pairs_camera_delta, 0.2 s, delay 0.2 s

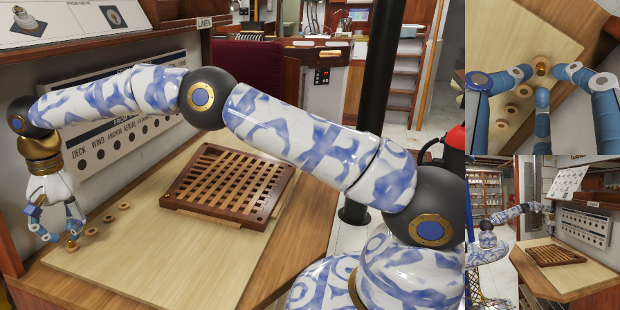R -345 160 675, 2 90 43, -92 -15 35, 26, tips 0 -21 146, 18 11 147, -18 10 147. Base. Camera 487, -2 -90 -43

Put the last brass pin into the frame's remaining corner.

position x=+1 y=+15 z=+8 grip=-1 thumb thumb_x=+0 thumb_y=+1 thumb_z=+1 index index_x=+0 index_y=+0 index_z=+0 middle middle_x=+0 middle_y=+0 middle_z=+0 | base forward=+0 left=+0 turn_left=+0.0
